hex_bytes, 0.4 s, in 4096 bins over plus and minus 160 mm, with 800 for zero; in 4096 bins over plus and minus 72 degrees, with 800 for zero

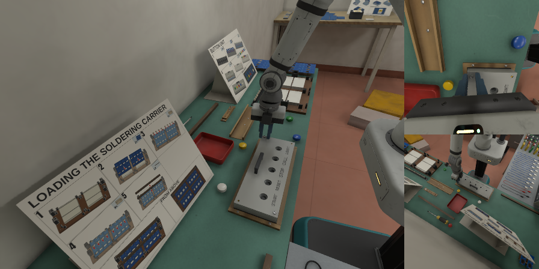R 204 518 652, 0 100 1, 94 0 -34, 17. Base. Camera 1370, -4 61 79, 100 6 0

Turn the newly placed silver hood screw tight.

8098058028038012BCD88800800800
